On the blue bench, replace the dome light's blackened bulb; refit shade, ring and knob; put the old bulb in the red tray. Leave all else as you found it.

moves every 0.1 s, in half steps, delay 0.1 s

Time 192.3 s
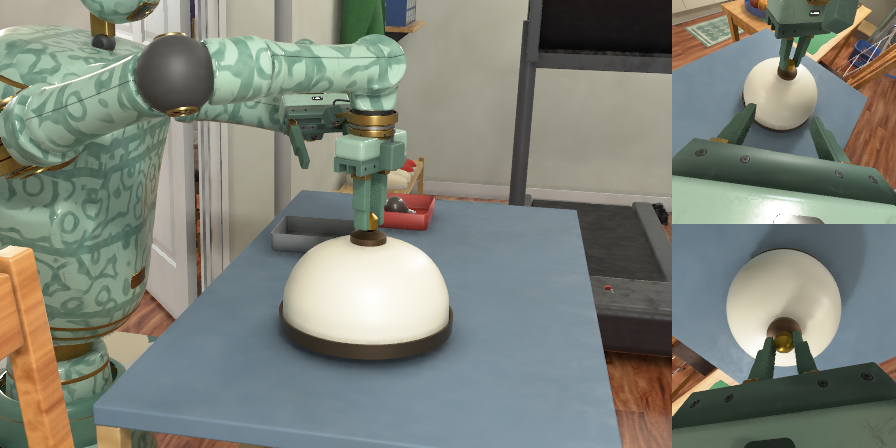C517 R514593551500600500568500574025e455536510 L500580590526559424406500467075e488580696

R498504500500614500500
R498504500500612500500
R498504500500612500500
R498504502500612500500
R498504502500612500500
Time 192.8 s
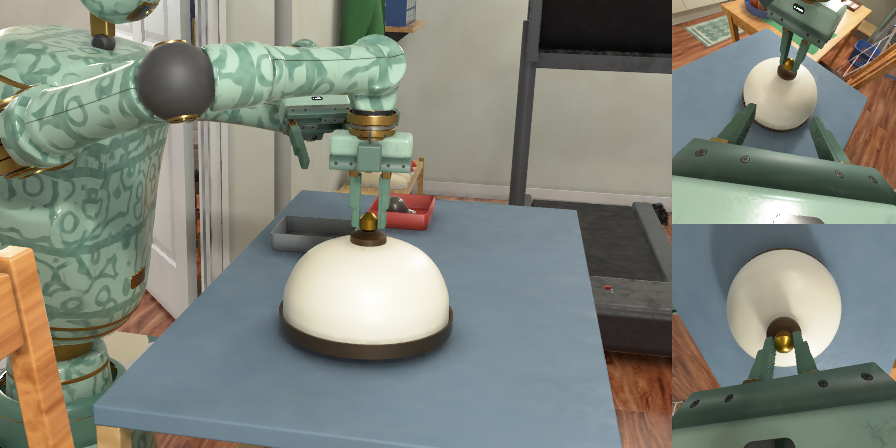C517 R514593551500600500598500478025e456538510 L500580590526559424406500467075e488580696

R498504502500614500500
R498504500500614500500
R498504500500612500500
R500504500500606500500
R500504500500582500500
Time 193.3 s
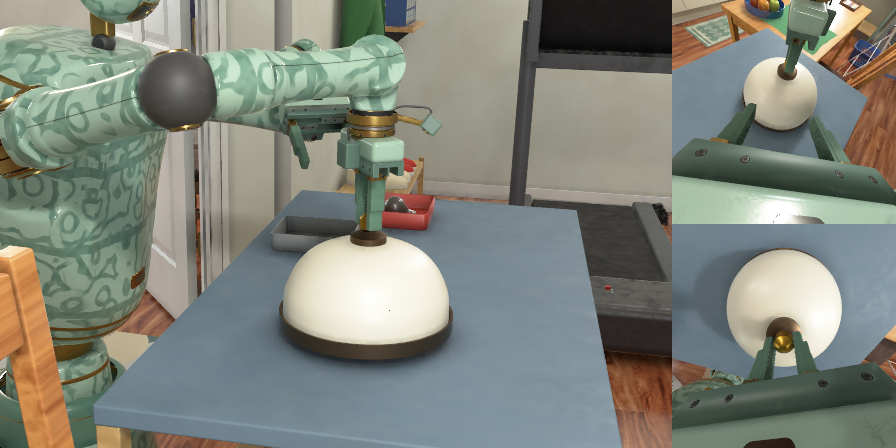C517 R514593551500600500531500405025e456540509 L500580590526559424406500467075e488581696

R500504500500554500500
R500504500500540500500
R500504500500538500500
R500504500500538500500
R500504500500536500500
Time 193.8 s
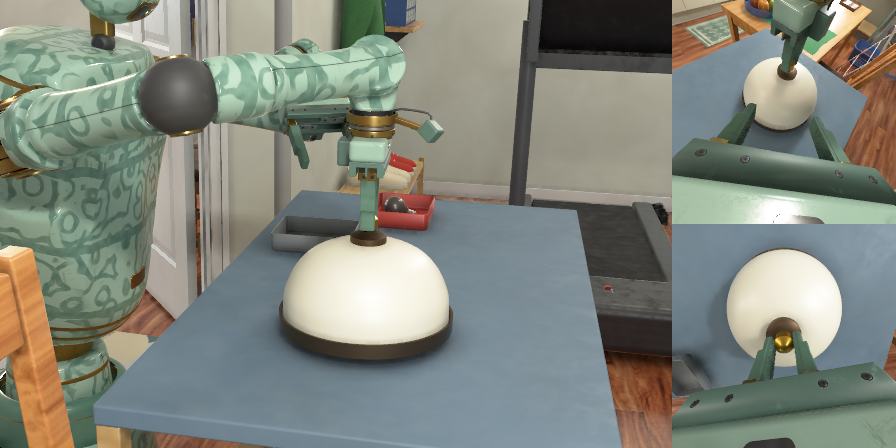C517 R514593551500600500482500402025e456542509 L500580590526559424406500467075e488580696

R500504500500536500500
R500504500500538500500
R500504500500538500500
R500504500500536500500
R500504500500536500500
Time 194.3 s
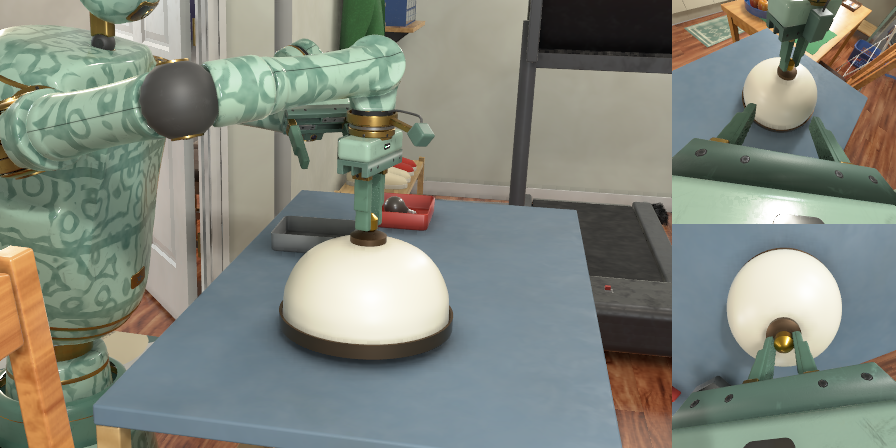C517 R514593551501600500450501414025e457543508 L500580590526559424406500467075e488580696

R500504500500542500500
R498504500500568500500
R498504500500596500500e508524499
R498504500500610502500
R498504500500608502500
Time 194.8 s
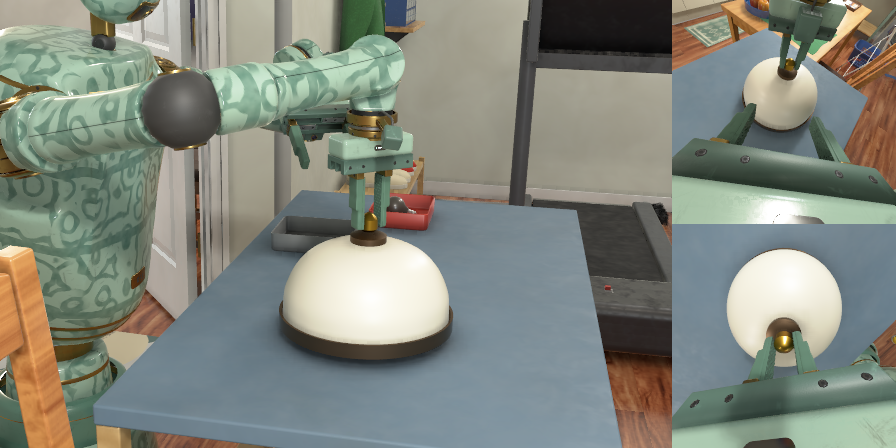C517 R514593551501600500408501460025e457545508 L500580590526559424406500467075e488581696

R498504500500588502500
R498504500500564500500
R498504500500536500500
hold
hold
